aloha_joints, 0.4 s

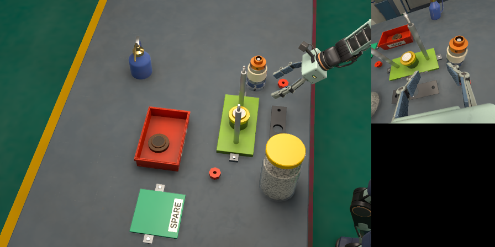R joints 10 26 -28 130 107 41 -137, 520 -178 125, 70 10 -71, 14 -99 0, 83. Torso joints 438. Camera 444 967 1416, 21 -56 -80, -95 -30 -4
[0.171, 0.450, -0.494, 2.275, 1.865, 0.710, -2.390, 0.60, 0.438]

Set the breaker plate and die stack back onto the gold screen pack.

[0.328, 0.644, -0.512, 2.123, 1.809, 0.856, -2.415, 0.60, 0.438]
